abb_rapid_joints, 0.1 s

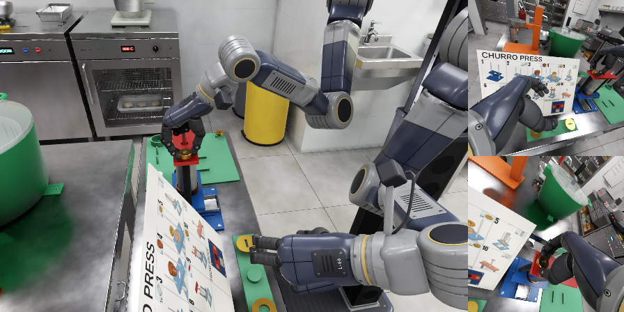R joints -60 42 38 86 -43 -84 22, 529 20 252, 0 -1 -100, 99 -16 0, 19, tips 10 27 124, 25 60 125, 9 62 125, -10 43 56, -22 42 51. L joints -1 15 61 106 49 -114 -15, 387 287 251, 7 -74 -67, -100 -9 0, 59, tips 15 -9 124, 23 -84 125, 6 -84 125, -10 -41 66, -21 -39 60. Torso joints 676. Base. Camera 532 580 643, -17 -79 -59, -98 18 4
T_ROB_R: MoveAbsJ [-60.2,42.0,37.9,85.8,-43.1,-84.0,22.2], vmax, fine, tool0;
T_ROB_R: g_MoveTo 19.2;
T_ROB_R: Set_thumb [9.6,26.5,123.7];
T_ROB_R: Set_index [24.8,59.9,125.5];
T_ROB_R: Set_middle [8.5,61.5,125.3];
T_ROB_R: Set_ring [-9.8,42.9,55.8];
T_ROB_R: Set_little [-22.0,41.6,50.9];
T_ROB_L: MoveAbsJ [-0.7,15.1,61.2,106.3,49.3,-113.9,-15.3], vmax, fine, tool0;
T_ROB_L: g_MoveTo 59.5;
T_ROB_L: Set_thumb [14.6,-9.3,124.3];
T_ROB_L: Set_index [23.3,-83.8,125.1];
T_ROB_L: Set_middle [6.2,-83.7,125.3];
T_ROB_L: Set_ring [-9.9,-40.6,65.6];
T_ROB_L: Set_little [-21.5,-38.6,59.5];
Set_torso [675.9];
Set_base [0.0,0.0,0.0];

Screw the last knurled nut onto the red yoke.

T_ROB_R: MoveAbsJ [-60.7,42.9,37.6,84.3,-46.7,-85.1,27.4], vmax, fine, tool0;
T_ROB_R: g_MoveTo 4.5;
T_ROB_R: Set_thumb [27.5,59.5,110.7];
T_ROB_R: Set_index [20.5,42.9,118.8];
T_ROB_R: Set_middle [5.2,44.4,116.4];
T_ROB_R: Set_ring [-9.9,43.2,55.7];
T_ROB_R: Set_little [-21.7,41.6,50.9];
T_ROB_L: g_MoveTo 59.2;
T_ROB_L: Set_thumb [14.7,-8.5,124.3];
T_ROB_L: Set_index [23.3,-83.9,125.1];
T_ROB_L: Set_middle [6.2,-84.5,125.1];
T_ROB_L: Set_ring [-9.9,-40.7,65.1];
T_ROB_L: Set_little [-21.3,-38.6,59.6];
